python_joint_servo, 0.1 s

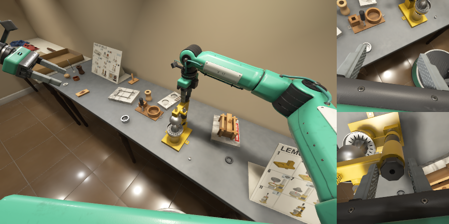R joints 88 18 -82 81 -94 97 4, 646 -35 288, 0 -1 -100, 85 -52 0, 46. L joints 112 87 -94 99 -50 78 -50, 528 458 449, 31 -65 -69, -90 -43 0, 80. Torso joints 728. Base. Camera 136 10 700, 69 6 -72, 9 -100 0
right.servo_j([1.529, 0.313, -1.430, 1.420, -1.634, 1.693, 0.078])
right.gripper.move(0.046)
left.servo_j([1.961, 1.512, -1.646, 1.720, -0.876, 1.358, -0.881])
left.gripper.move(0.080)
torso.move(0.728)
base.move(0.000, 0.000, 0.000)

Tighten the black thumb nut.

right.servo_j([1.533, 0.318, -1.435, 1.424, -1.625, 1.683, -0.384])
